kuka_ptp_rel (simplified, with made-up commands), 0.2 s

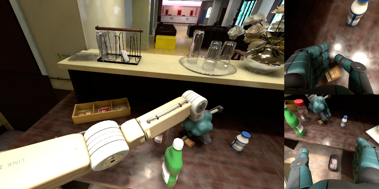R joints 27 73 112 91 -66 75, 591 -307 950, 56 51 -66, 71 -71 6, 156, tips 0 -96 181, 43 93 184, 14 93 184, -14 93 184, -43 93 184. L joints 82 3 29 16 -73 74, 839 11 804, 43 -18 -88, -55 -83 -9, 20, tips 0 24 180, 43 -21 183, 14 -21 183, -14 -21 183, -43 -21 183. Torso joints 334. Camera 320 -49 1317, 62 55 -56, 68 -73 3

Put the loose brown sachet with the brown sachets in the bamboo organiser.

R: PTP_REL {A1 -0.08, A2 0.12, A3 0.05, A4 0.09, A5 0.12, A6 0.00}
L: PTP_REL {A1 0.81, A2 -0.34, A3 -0.61, A4 -0.08, A5 -1.86, A6 0.40}
L: GRIP(19.8)
